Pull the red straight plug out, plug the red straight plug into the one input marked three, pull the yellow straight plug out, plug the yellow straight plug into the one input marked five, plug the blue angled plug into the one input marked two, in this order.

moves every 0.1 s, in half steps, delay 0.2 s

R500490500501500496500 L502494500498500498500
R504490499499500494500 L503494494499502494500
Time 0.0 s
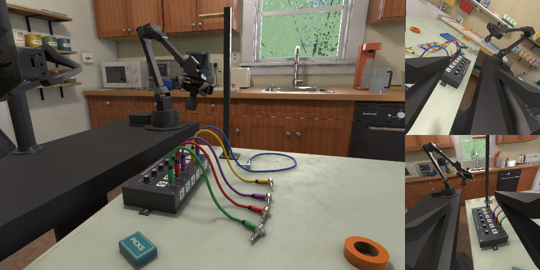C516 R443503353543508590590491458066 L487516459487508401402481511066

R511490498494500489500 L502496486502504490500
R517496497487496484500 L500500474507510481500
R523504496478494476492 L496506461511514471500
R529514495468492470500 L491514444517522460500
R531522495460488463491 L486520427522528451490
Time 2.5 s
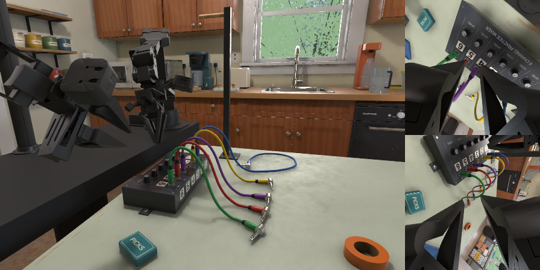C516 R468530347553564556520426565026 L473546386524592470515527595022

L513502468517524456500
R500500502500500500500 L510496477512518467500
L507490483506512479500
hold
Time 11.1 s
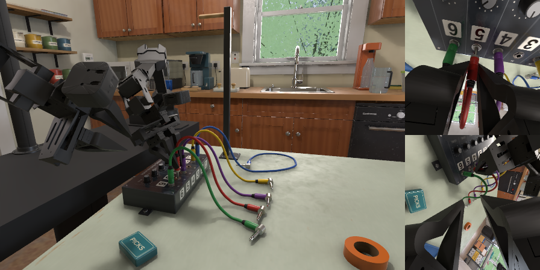C516 R467531347553564555520427565026 L487554378550585482543493590012

hold
hold
L501420492486502498500
L501414496488504500500
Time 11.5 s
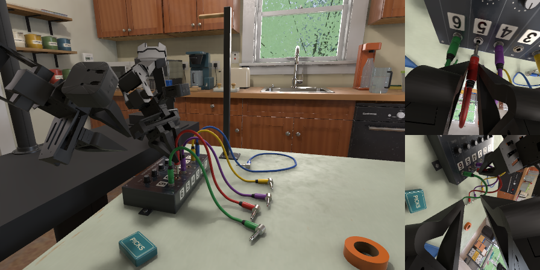C516 R467531347553564555520427565026 L487552378551584481543495590012

L489416504
L481428517490502498500
L481440543
L489448565490502498500
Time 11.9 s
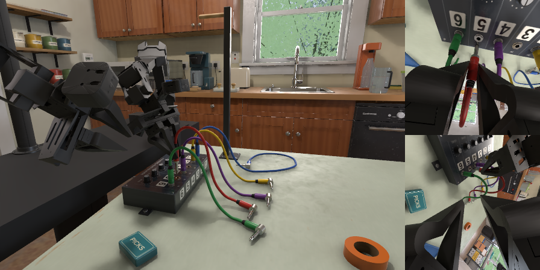C516 R467531347553564555520427565026 L486549379550584481544495590012

L513446577
L535446579
L549446559488500496500
L549454537490500496500
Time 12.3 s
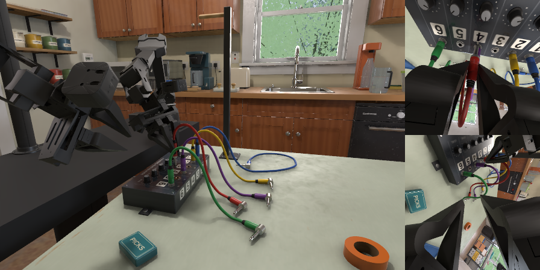C516 R467531347553564555520427565026 L486550390550585481545494589012

L538476514494500497500
L526498504498500498500
L516498499498500500500
hold
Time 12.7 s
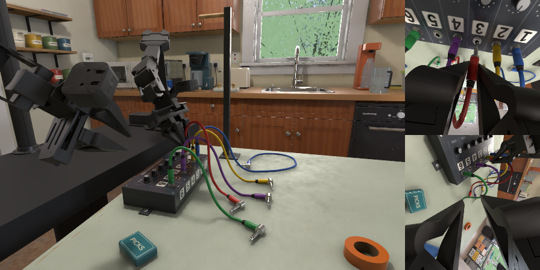C516 R467531347553564555520427565026 L492550395550584481544493589012

L506498499
hold
L503492496
L501486492496500499500
L498482488492500501500
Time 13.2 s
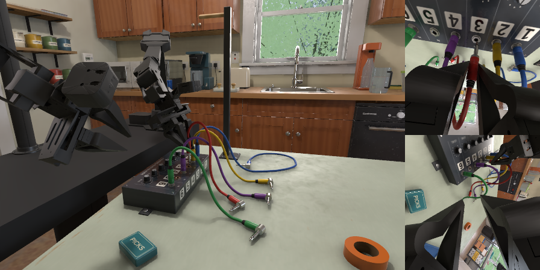C516 R467531347553564555520427565026 L492551395550584481544493589012

L498486489
L499494494494500499500
L500506498
L502516500500500498500
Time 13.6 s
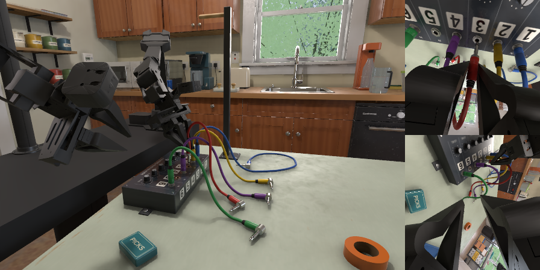C516 R467531347553564555520427565026 L492551395550584480544495590012

L500526500
L498530502502500500500
L500524502
hold
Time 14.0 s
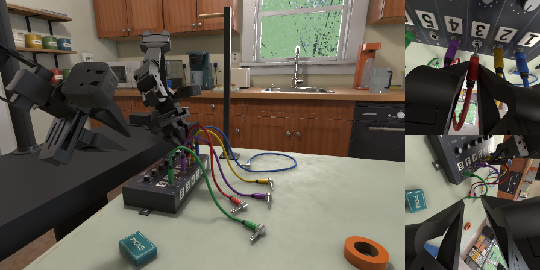C516 R467532347553564555520427565026 L492554395550584481544494590012

hold
hold
hold
L496528510504500501500
